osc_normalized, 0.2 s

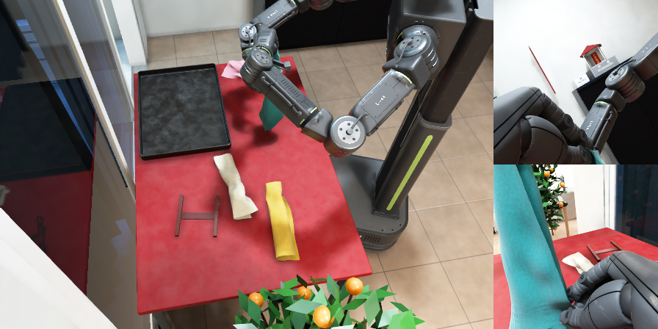R 497 130 177, -68 31 -67, 34 94 8, 0, tips 13 34 105, 20 46 106, 6 45 106, -8 34 56, -18 33 50. L 470 163 392, -13 -66 -74, -17 75 -64, 0, tips 11 -31 105, 19 -38 104, 7 -40 106, -9 -36 47, -18 -35 43. Base. Camera 330 1171 1161, 13 -58 -81, -97 -23 1

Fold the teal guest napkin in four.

[0.000, 0.000, 0.000, 0.000, 0.000, 0.000, 1.00, 0.000, 0.020, 0.000, -0.002, -0.021, -0.001, 0.001, -0.021, 0.002, 0.000, 0.000, 0.000, 0.000, 0.000, 0.000, 0.000, 0.000, 0.000, 0.000, 0.000, 0.000, 1.00, 0.000, 0.000, 0.000, 0.000, 0.000, 0.000, 0.000, 0.000, 0.000, 0.000, 0.000, 0.000, 0.000, 0.000, 0.000, 0.000, 0.000, 0.000]
